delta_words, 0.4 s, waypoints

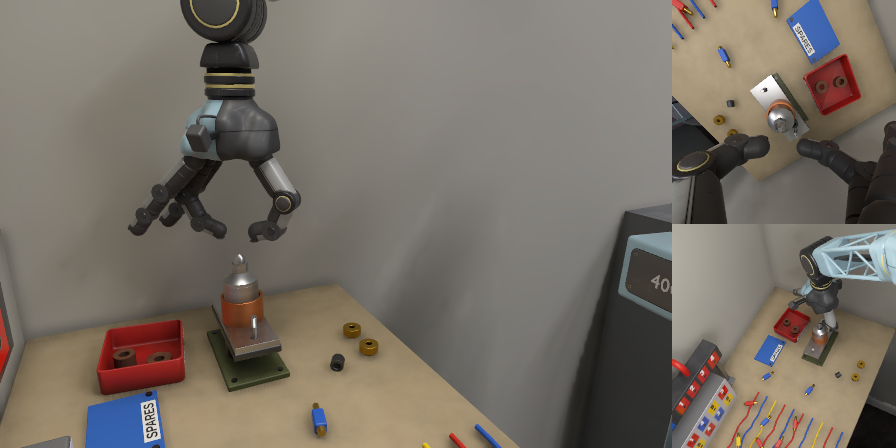R -129 197 595, -1 100 -1, -97 -1 23, 32, tips 0 -29 158, 30 125 157, 0 26 160, -30 119 162. Camera 368, 0 29 96, 100 0 0

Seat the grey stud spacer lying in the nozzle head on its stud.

R left 30 away 30 ccw 33 tipleft 1 close 9t500505500i500501500m500495500r500505495
